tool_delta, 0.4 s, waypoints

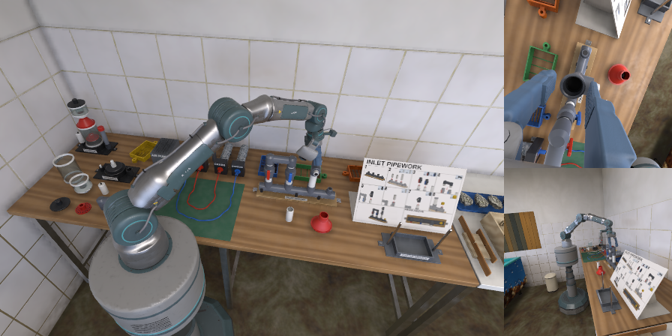R 294 774 887, 22 97 -4, -16 0 -99, 52. Base. Camera 1031, 1 68 74, 100 -1 0

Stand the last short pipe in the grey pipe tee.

R500507459496494521500 B501501500
